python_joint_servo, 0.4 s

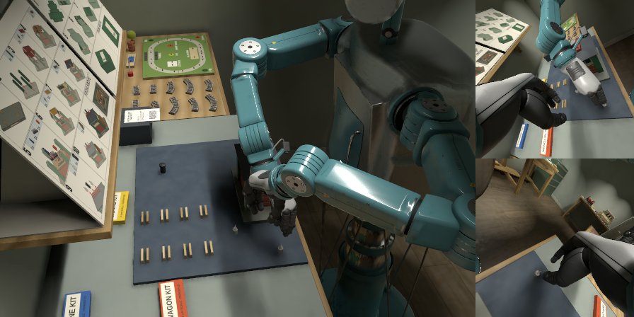R joints 93 -7 -104 82 106 -40 -29, 339 192 91, -1 3 -100, -31 95 3, 13, tips 15 27 124, 15 67 126, 6 43 74. L joints 100 83 -89 125 107 -56 -22, 396 264 212, 3 -5 -100, -50 86 -6, 25, tips 15 -27 124, 21 -67 126, 4 -67 125. Torso joints 327. Base. Camera 562 1007 915, -12 -80 -60, -99 15 -1
right.servo_j([1.617, -0.117, -1.815, 1.428, 1.856, -0.706, -0.506])
right.gripper.move(0.013)
right.move_thumb(0.015, 0.027, 0.124)
right.move_index(0.015, 0.067, 0.126)
right.move_middle(0.006, 0.043, 0.074)
left.servo_j([1.750, 1.443, -1.557, 2.174, 1.868, -0.970, -0.376])
left.gripper.move(0.025)
left.move_thumb(0.015, -0.027, 0.124)
left.move_index(0.021, -0.067, 0.126)
left.move_middle(0.004, -0.067, 0.125)
torso.move(0.327)
base.move(0.000, 0.000, 0.000)

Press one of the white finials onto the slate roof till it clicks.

right.servo_j([1.511, -0.134, -1.804, 1.388, 1.707, -0.699, -0.427])
right.move_thumb(0.015, 0.027, 0.125)
right.move_middle(0.006, 0.044, 0.075)
left.servo_j([1.751, 1.443, -1.556, 2.174, 1.869, -0.971, -0.375])
